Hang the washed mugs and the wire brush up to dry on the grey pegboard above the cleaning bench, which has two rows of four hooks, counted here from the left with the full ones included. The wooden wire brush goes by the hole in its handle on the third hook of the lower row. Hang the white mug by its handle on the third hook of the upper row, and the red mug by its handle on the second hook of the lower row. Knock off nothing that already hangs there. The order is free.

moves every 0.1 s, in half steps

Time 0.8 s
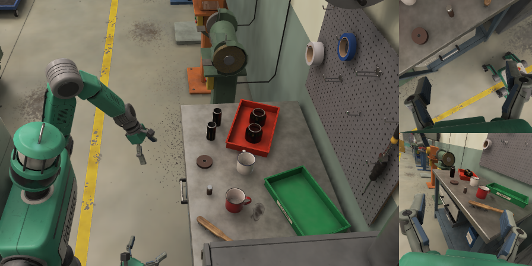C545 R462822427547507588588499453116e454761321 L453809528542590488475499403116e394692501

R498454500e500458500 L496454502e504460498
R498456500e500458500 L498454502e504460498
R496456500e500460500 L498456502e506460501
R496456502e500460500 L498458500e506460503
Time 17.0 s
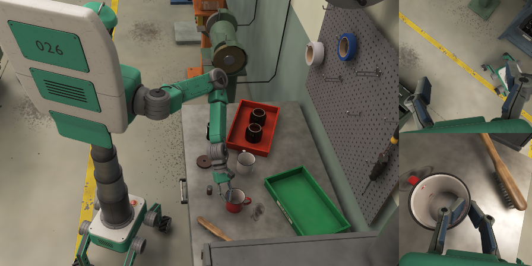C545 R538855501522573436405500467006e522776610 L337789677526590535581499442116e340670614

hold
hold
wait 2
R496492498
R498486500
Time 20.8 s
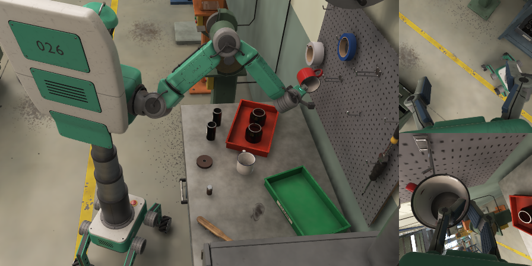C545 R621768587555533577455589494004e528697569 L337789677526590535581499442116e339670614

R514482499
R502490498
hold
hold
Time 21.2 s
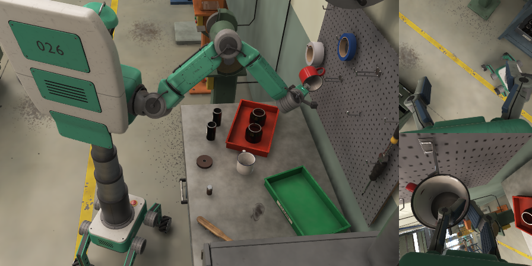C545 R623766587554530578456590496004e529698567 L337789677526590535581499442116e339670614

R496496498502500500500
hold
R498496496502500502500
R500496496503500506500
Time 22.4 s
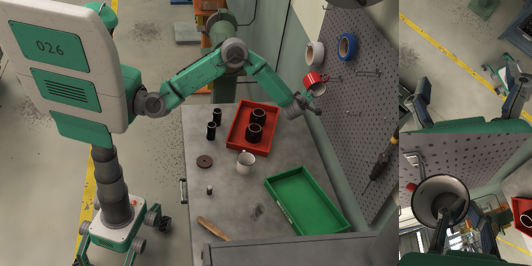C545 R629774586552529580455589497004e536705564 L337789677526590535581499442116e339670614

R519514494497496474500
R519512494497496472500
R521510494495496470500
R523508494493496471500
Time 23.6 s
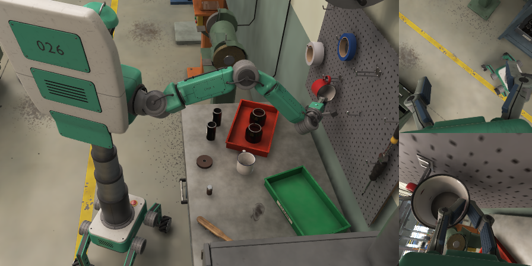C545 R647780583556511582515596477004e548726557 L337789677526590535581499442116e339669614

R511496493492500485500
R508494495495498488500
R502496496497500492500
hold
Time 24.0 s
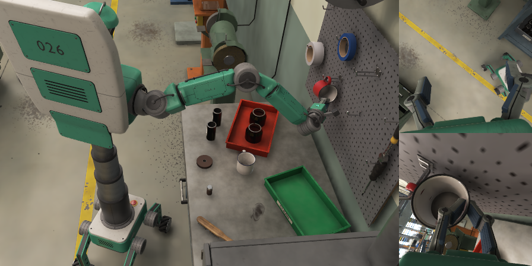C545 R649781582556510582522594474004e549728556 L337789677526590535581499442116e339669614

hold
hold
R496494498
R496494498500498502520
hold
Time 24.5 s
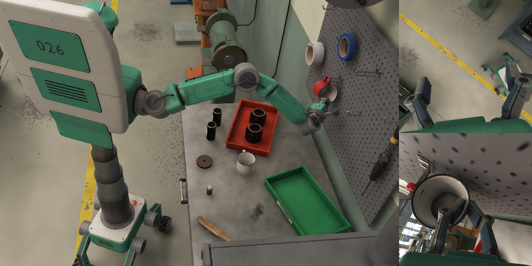C545 R649780583556511582521594474004e549728556 L337789677526590535581499442116e339669614

R496496498500500500500
R496496498
hold
R493494495
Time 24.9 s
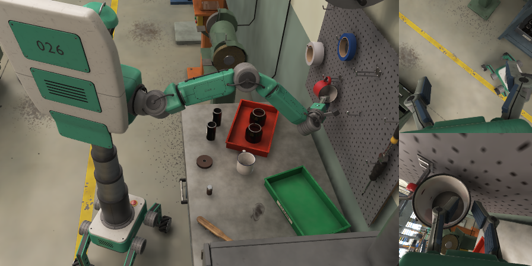C545 R649780582556510582521594473026e549728556 L337789677526590535581499442116e339669614

R489494489
R482492478
R477492468
R468490461
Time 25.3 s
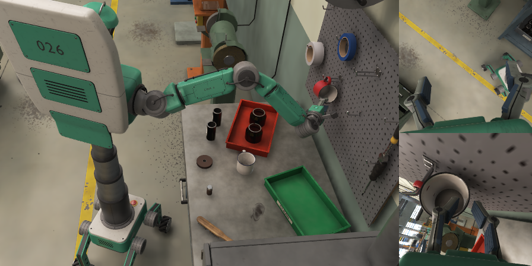C545 R645780577556510582521594473026e548726556 L337789677526590535581499442116e339669614

R461490456e495482486
R449490457e493476489
R440492462
R429492471
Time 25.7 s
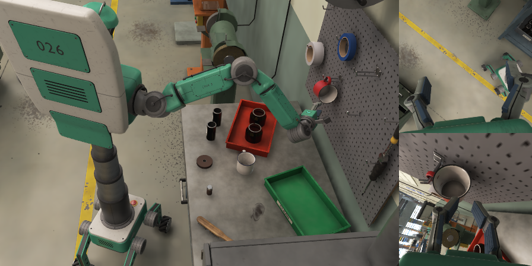C545 R635779569556510582521594473026e546720555 L337788677526590535581499442116e339669614

R424492480
R430494487
R443496492
R467496493
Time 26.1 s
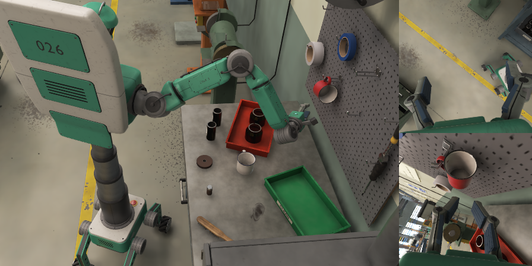C545 R622778566557510582521594473026e542713558 L337789677526590535581499442116e339669615

R488496497
hold
hold
R491500495498500500530
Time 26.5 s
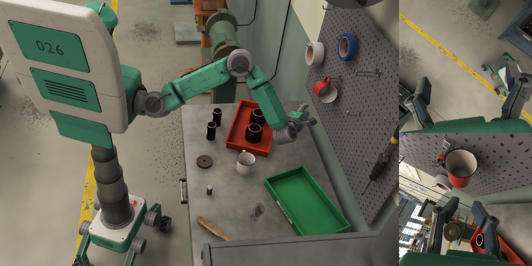C545 R621778566556511582521594473026e542713558 L337789677526590535581499442116e339669614

R485504487496502502500
R473512477492504505500
R463520468490506505500
R449528455485508508500e495494507
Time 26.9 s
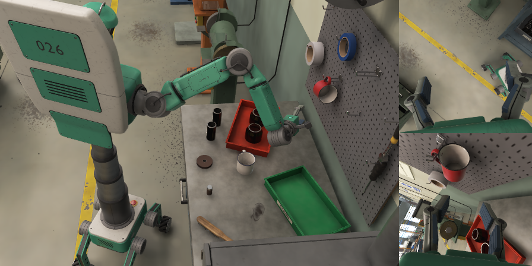C545 R615783561559517579517593467056e541712560 L337789677526590535581499442116e339669614

R440536446481510512500
R429542437479512512500
R425546431475514513500
R422548429475514515500
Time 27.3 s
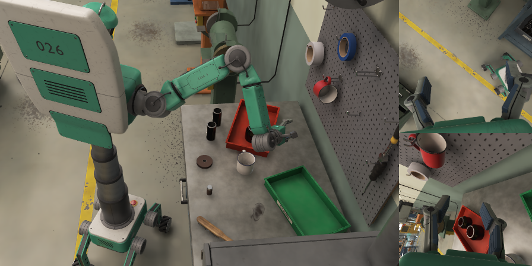C545 R603791549563533570506588453056e540712563 L337789677526590535581499442116e339670614

R422548429476512517500
R422550427476512517500e509518505
R422550427475514515500e512522501
R422550427475514515500e514526499
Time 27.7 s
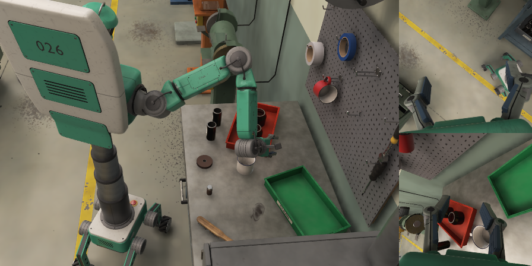C545 R585804532565554554490577436056e542716564 L337788677526590535581499442116e339670614

R422548427473512515500e516530496
R422548429473512515500e515530492
R422550429475514515500
R422550427475514515500
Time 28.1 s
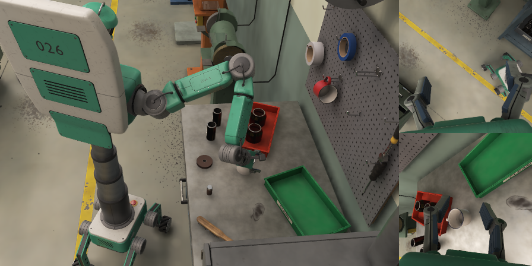C545 R570813519563567539477564426056e545722562 L337789677526590535581499442116e339670614

R422548427475514515500
R420548428476514517500
R420548430476514517500
R420548430475514515500
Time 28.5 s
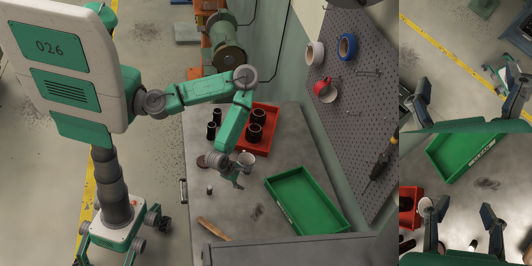C545 R552826502557581516461544419056e549732556 L337789677526590535581499442116e339670614

R422546427475514515500e513538452
R422546427475514515500e513536452
R422548429473514515500e509538449
R420546430473514515500
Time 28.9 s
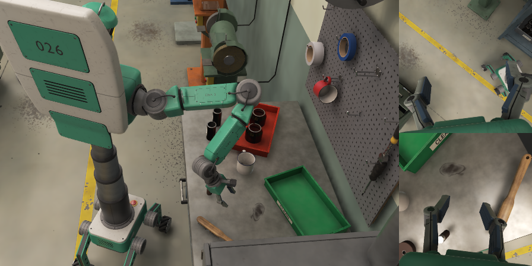C545 R536837487549587495450524417056e552740545 L337789677526590535581499442116e339670614

R423546431475514515500
R429540437479512514500
R438536444481510512500
R449528453483510510500
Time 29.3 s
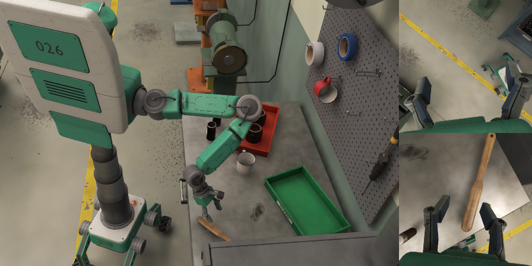C545 R522846474540589478441506419056e553749533 L337789677526590535581499442116e339670614

R458522464487508507500
R474512479492504505500
R489502493496502502500
R498496498
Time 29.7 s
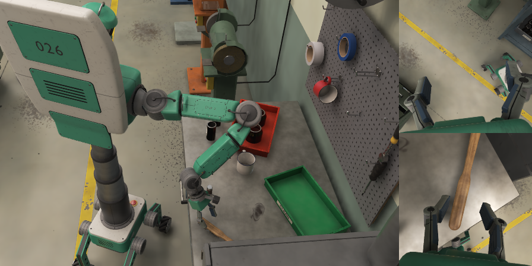C545 R518848470536589472439500421056e552752528 L337789677526590535581499442116e339670614

hold
hold
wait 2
R500498498
hold
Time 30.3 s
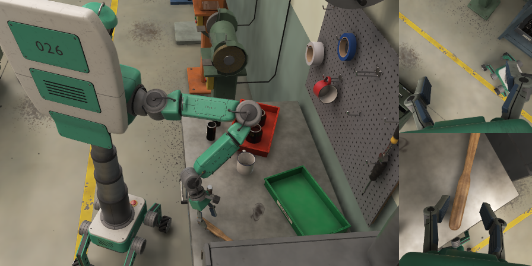C545 R518848470536589472439500421056e552752529 L337789677526590535581499442116e339670614

hold
hold
R500502500
R502510500
R506522499500502500500
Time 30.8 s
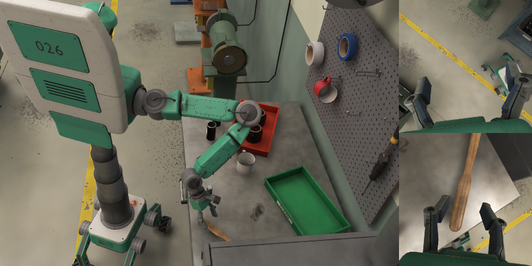C545 R518849470536589472439500421056e552752528 L337789677526590535581499442116e339670614

R508530499500504500500
R512538499500504500500
R514542495
R513540491500502500500
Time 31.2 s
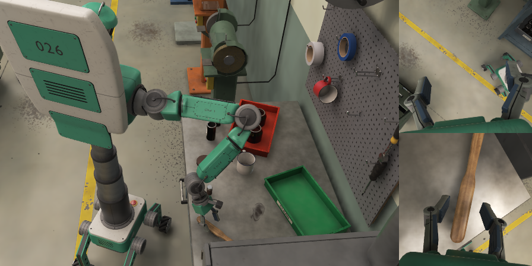C545 R521858470535589471437500422056e552754525 L337789677526590535581499442116e339670614

R513534489
R509528491
R507520493
R502508496
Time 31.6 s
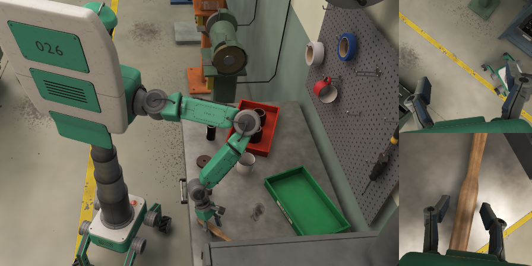C545 R524865468535589471436500423056e551756522 L337789677526590535581499442116e339670614

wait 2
R498496498500500500460
R498498498500500500460
R498498498500500500460
hold
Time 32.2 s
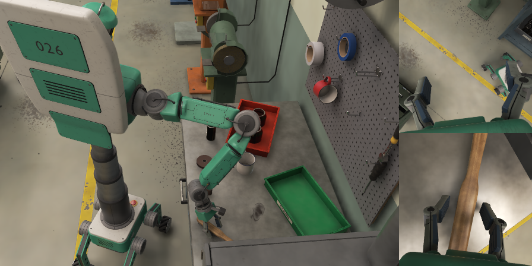C545 R524865468535589471436500423054e551756521 L337789677526590535581499442116e339670615

R498496500502500500460
R498496500502500500466
hold
hold
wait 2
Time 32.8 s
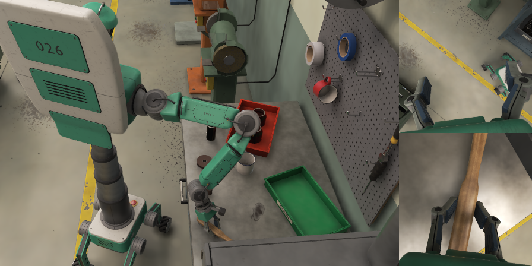C545 R524865468535589472436500423030e551756521 L337789677526590535581499442116e339670614

R498492498
R498486498
R498474500498500498500
R500462502498498498500
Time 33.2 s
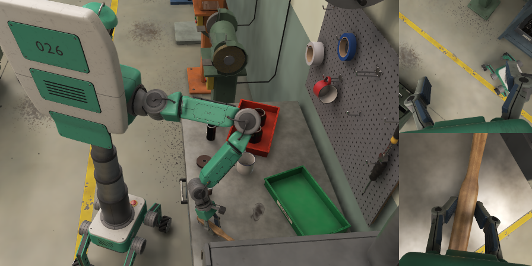C545 R524862468535589471436500423030e551755523 L337789677526590535581499442116e339670614

R506444503498494496500e505478532
R513430507498490496500e504470538
R519418512497484492500
R528410515497480490500
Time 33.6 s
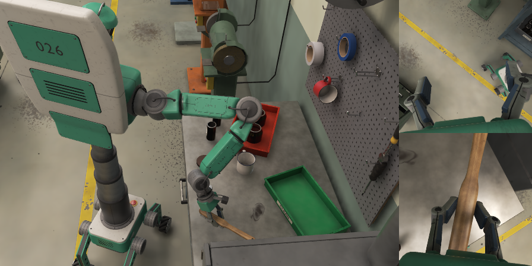C545 R528847470541587473444501417030e552749531 L337789677526590535581499442116e339670614

R538408520495478490500
R549410527495476488500
R560416534495474486500
R566422539495474486500e491462571
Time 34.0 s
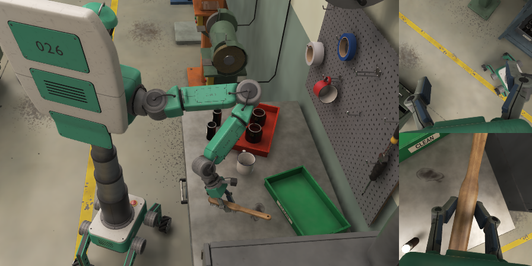C545 R538830476551583477458501409030e553743547 L337789677526590535581499442116e339670614

R571430543493474487500
R575434547493474487500
R577434548495472486500
R579434548495472488500
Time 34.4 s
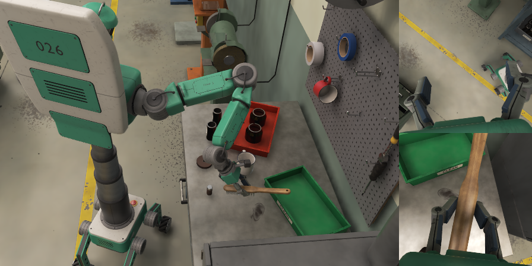C545 R554816486562577484476500403030e549735563 L337789677526590535581499442116e339670614

R577434546495472488500e478472561
R577434546495474486500e475470553
R577434548495474486500e475474549
R577434548493474487500e475480547
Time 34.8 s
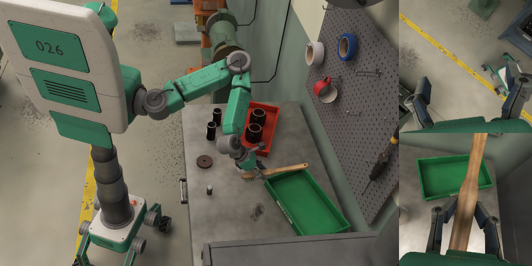C545 R574801498571570496498496400030e544730575 L337789677526590535581499442116e339670614

R577434548493472487500
R575434549495472486500
R575434547495474486500
R575434547495474486500
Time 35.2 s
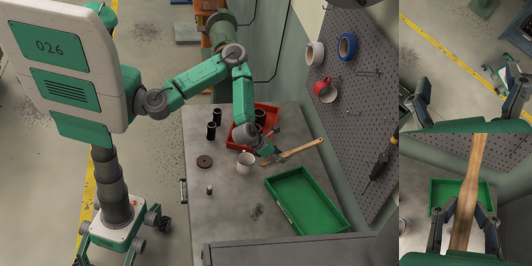C545 R591788509577564507517490402030e540726583 L337789677526590535581499442116e339670614

R575436545495474486500
R572438539495476488500
R571442531495478488500e498488496
R567444523497482490500
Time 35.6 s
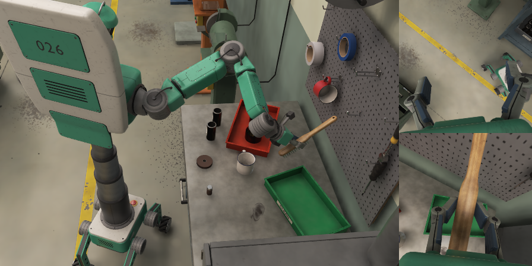C545 R607776517579558519533484407030e538724585 L337789677526590535581499442116e339669614

R556452514497486492500
R547460509497488492500
R539466506497490494500
R530474503500494496500
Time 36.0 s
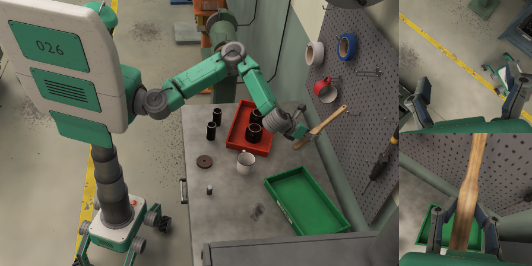C545 R618769519579556524541482410030e539724582 L337789677526590535581499442116e339669614

R514482499500496496500
R502490498
hold
hold
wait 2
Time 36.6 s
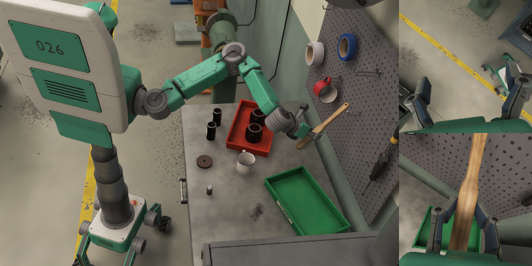C545 R619768519580555525541481411030e540724581 L337789677526590535581499442116e339669614

R494494499
hold
hold
hold
R498498498
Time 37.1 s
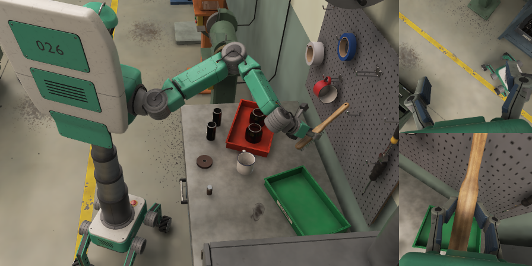C545 R619768519580555525541481411030e539723581 L337789677526590535581499442116e339669614

R498500496
R500504496
R504508496
R506512497500502500500
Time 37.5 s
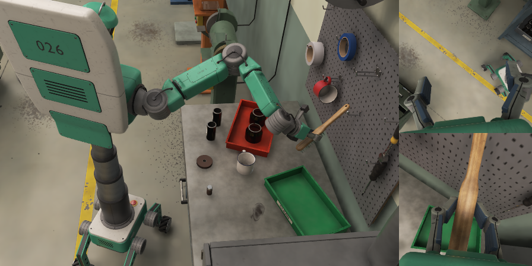C545 R620770519580555525541481411030e540724580 L337789677526590535581499442116e339669614

R506516497
R504514498
R504514498
R504512500
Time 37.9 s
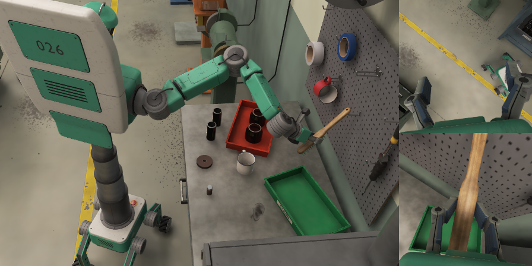C545 R622774519580555524541481411030e541726580 L337789677526590535581499442116e339669614

R504512500
R504512500
R504514500500500498500
R506516499501500494500
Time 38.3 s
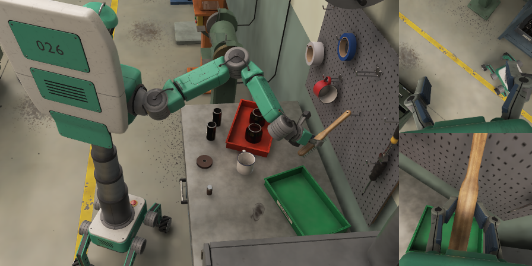C545 R624778519580554525540480411030e542728579 L337789677526590535581499442116e339669614

R508520499501500490500
R512522499502500484500
R516524498502500480500
R518524500502500478500
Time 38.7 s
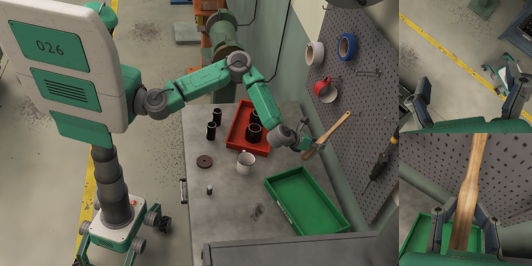C545 R627783520586545526538477410030e544731577 L337789677526590535581499442116e339669614

R520524500502500476500e512516479
R522524500502500476500
R522522498502500476500
R522520498502500476500
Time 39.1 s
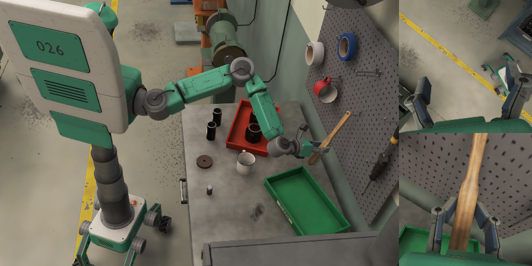C545 R634789520593525526533472410030e547734572 L337789677526590535581499442116e339670614

R524520500502500476500
R526518499502500476500
R526516499502500476500
R526514499502500476500
